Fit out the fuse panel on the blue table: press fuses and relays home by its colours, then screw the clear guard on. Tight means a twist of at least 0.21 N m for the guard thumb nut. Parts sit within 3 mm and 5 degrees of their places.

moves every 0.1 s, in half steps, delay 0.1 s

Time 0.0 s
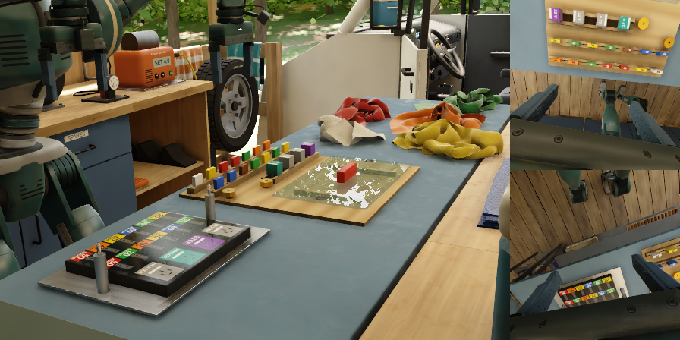C516 R413549550500600500559500581110e363503494 L485554621500600500440500420110e457482688

hold
B501502503
B503506509
B506511519
B509517529
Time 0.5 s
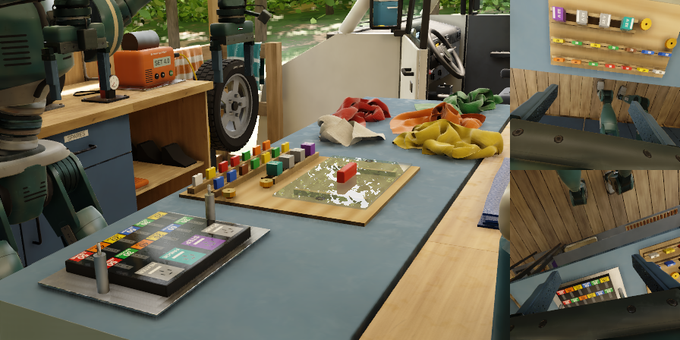C516 R415549552500600500557500582110e366503494 L486554624500600500442500419110e457482690

B512523539
B514528546
B516532552
B517535557
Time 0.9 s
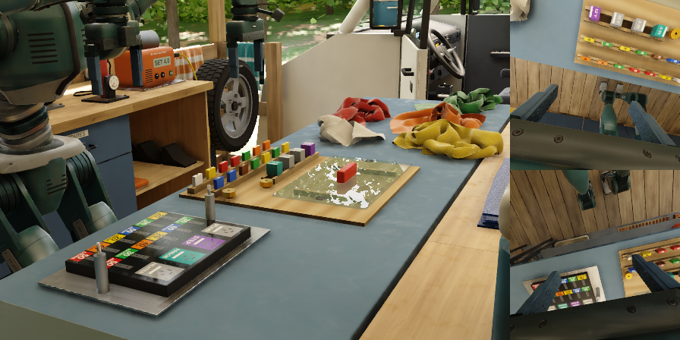C516 R432549565500600500547500588110e387503501 L494554645500600500452500412110e458482705

B518537562
B518538564
B518538564
B518538563
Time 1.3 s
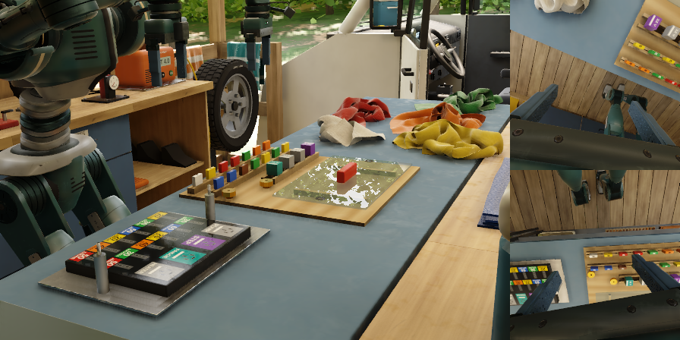C516 R455549588500600500531500595110e421503517 L502554678500600500468500405110e455482730

B518537561
B517534556
B515530550
B513526543
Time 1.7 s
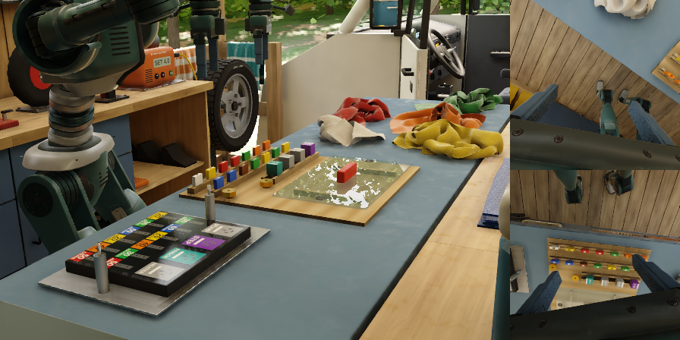C516 R473549614499600500514500599110e453503539 L504555711500600500485500401110e448482754

B510521536
B508515527
B505509517
B502504507
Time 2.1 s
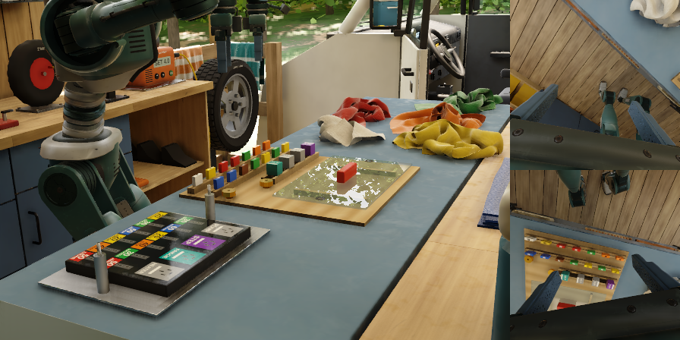C516 R481549630500600500504500600110e470503555 L502555729500600500495500400110e441482769

hold
hold
hold
hold
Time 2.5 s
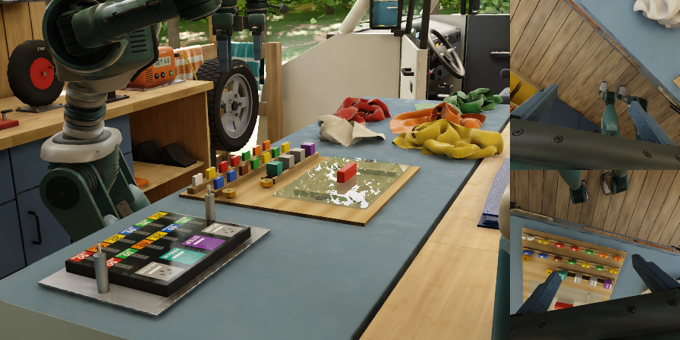C516 R481549631500600500504500600110e471503556 L501554730500600500495500400110e441482770

R499506494500508500500
R497512486500516500500
R494518477500526500500
R493522473500534500496
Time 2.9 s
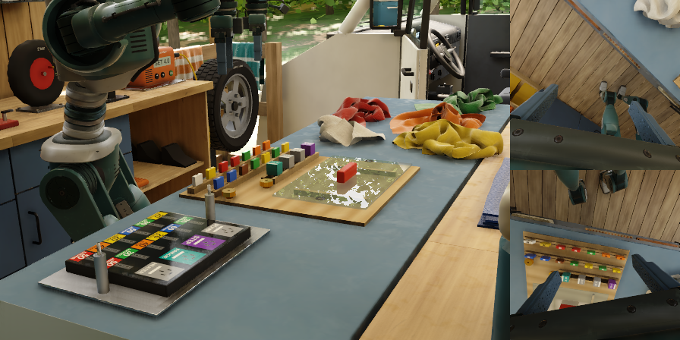C516 R480551629500600500511500599110e471504555 L501554730500600500495500400110e441482770

R492526469500538500500
R492528469500538500482
R494526469500536500500
R494526469500536500474
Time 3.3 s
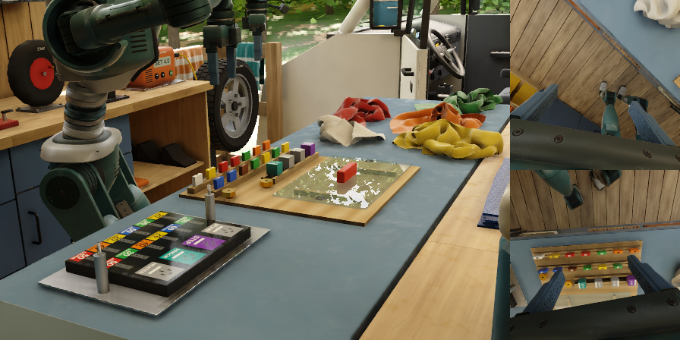C516 R479556623500600500537500593093e467506549 L501554730500600500495500400110e441482770

R492528469500538500500
R492528469500538500474
R492526469500538500500
R494526469500538500475e475508476
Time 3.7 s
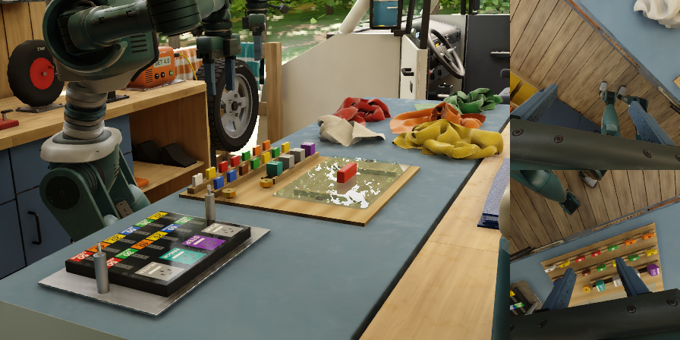C516 R477562616500600501561500579058e463510543 L501554730500600500495500400110e441482770

R492528469498538500500e475506474
R494528469500538500480
R492528469500538500500
R492528469500538500500
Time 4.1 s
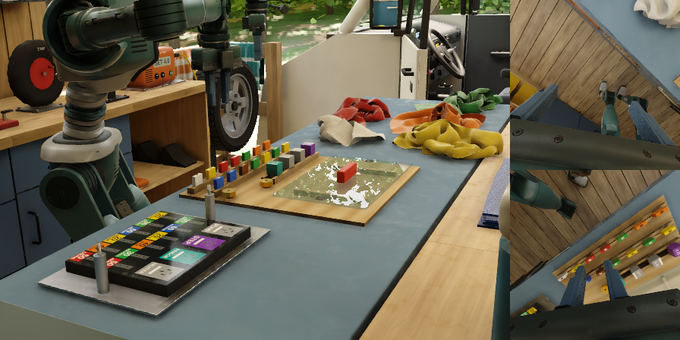C516 R476568610500600501581500559025e457512537 L501554730500600500495500400110e441482770

R493528471500536500500
R495528470500536500500
R495530470500538500500
R493530471500538500500
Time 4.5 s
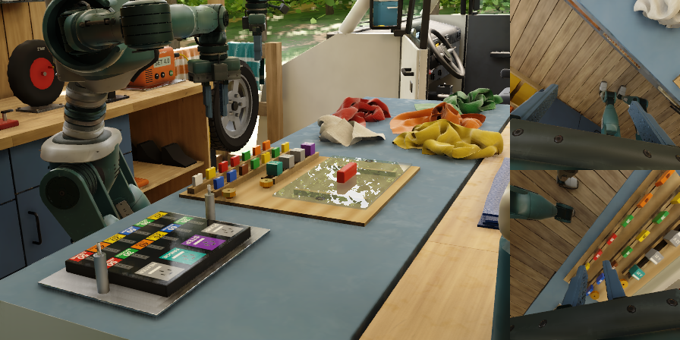C516 R475574603500600500593500536025e451515532 L501554730500600500495500400110e441482770

R493530471498538500500
R493530471498538500500
R495530472500538500500
R495530472500538500500
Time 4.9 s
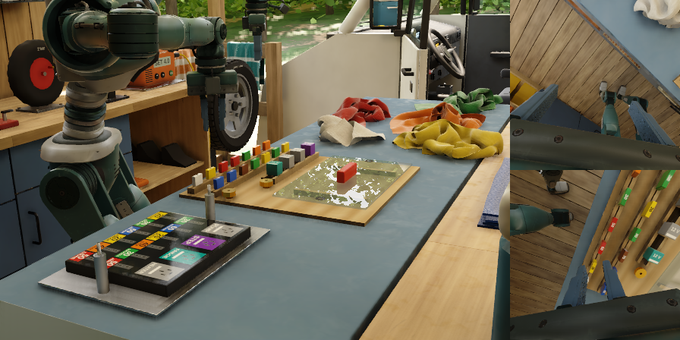C516 R473580597500600500600500508025e446519528 L502554730500600500495500400110e441482770

R493532473500536500500e471506485
R493532473500536498500
R495532474500538498500
R494534477500538500500
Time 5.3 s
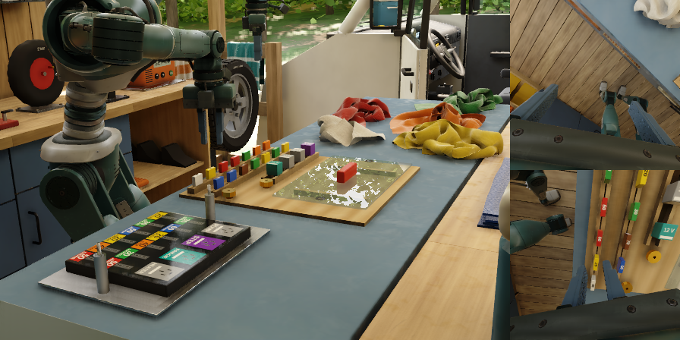C516 R472587592500600500598500481025e440521525 L501554730500600500495500400110e441482770

R496534478500536500500
R497532482500534500500
R498526488500526500500
R499520494500520500500
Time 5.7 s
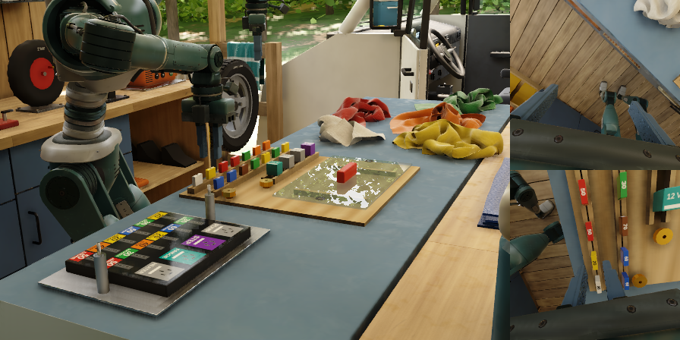C516 R471594588500600500590500457025e435523523 L501554730500600500495500400110e441482770

R500512498
hold
hold
hold
R500510502
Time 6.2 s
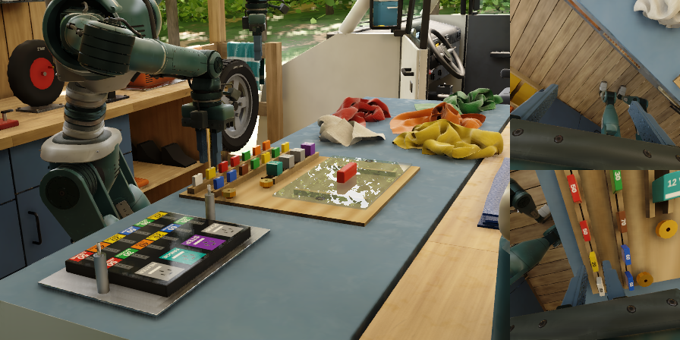C516 R471596587500600500587500451025e435524523 L501554730500600500495500400110e441482770

R498524502
R498534502
R498534500
R500524500
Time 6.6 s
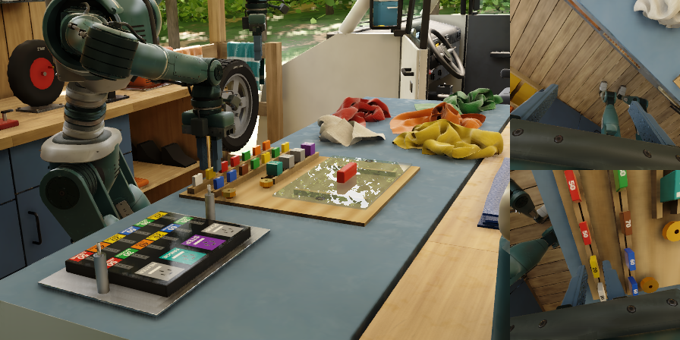C516 R471601588500600500587500451025e436526523 L501554730500600500495500400110e441482770

R500510500
hold
R500500500500498500475
R500500500
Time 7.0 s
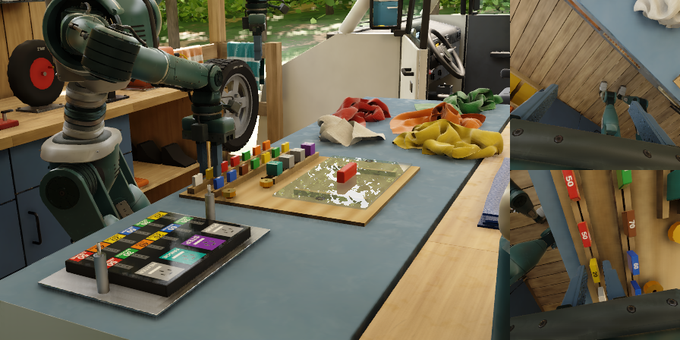C516 R471603588500600500588500452025e436527524 L501554730500600500495500400110e441482770

R500500500500500500500
hold
hold
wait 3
R500496500
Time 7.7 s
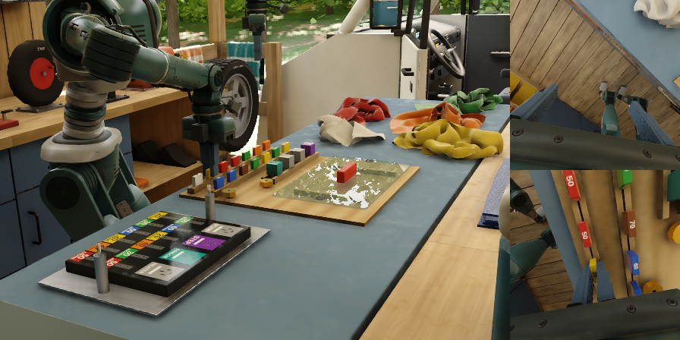C516 R471603588500600500588500452008e436527524 L501554730500600500495500400110e441482770

R500480500500504500500
R500464498500508500500
R496456489500518500500
R492454477500528500500
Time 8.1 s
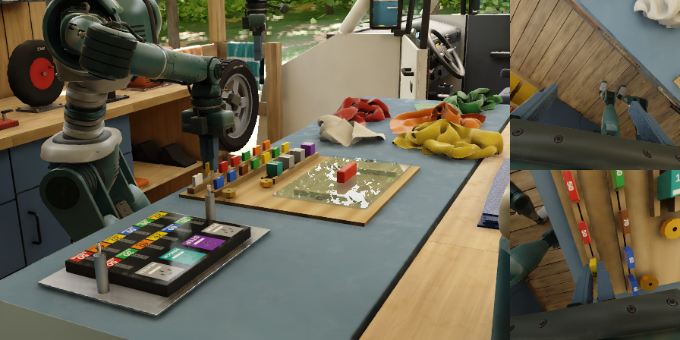C516 R471598587500600500586500448008e435526523 L502554730500600500495500400110e441482770

R489458463500536500500
R487464452500538500500
R486474444500538500500
R485480442500538500500
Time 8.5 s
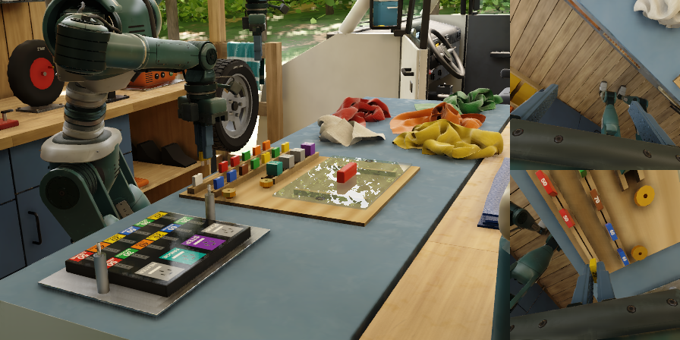C516 R469590579500600501570500428008e425523520 L502554730500600500495500400110e441482770

R485486442500538502500
R485488440500536502500
R485492440498536500500
R485494440498538500500
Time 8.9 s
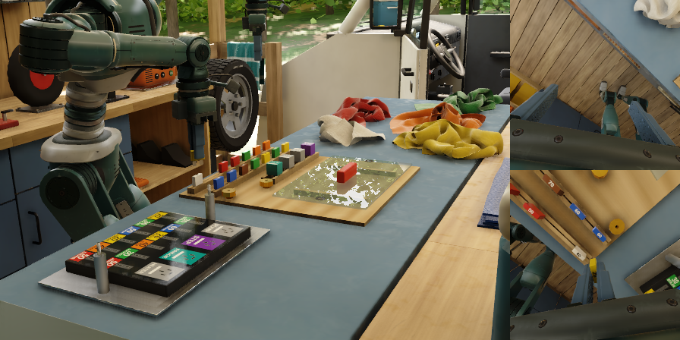C516 R466587566499600501548501412008e411522518 L502554730500600500495500400110e441482770

R485496440500538500500
R485498438500538500500
R483502438500538500500e448506505 Le500500500
R483504440500536500500
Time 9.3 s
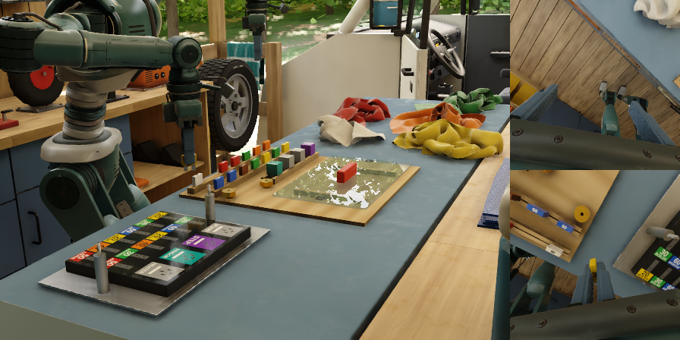C516 R463586553500600500522500402008e398521518 L501554730500600500495500400110e441482770

R485504440500536500500
R485506440498538500500
R485508440498538500500
R485512440500538500500
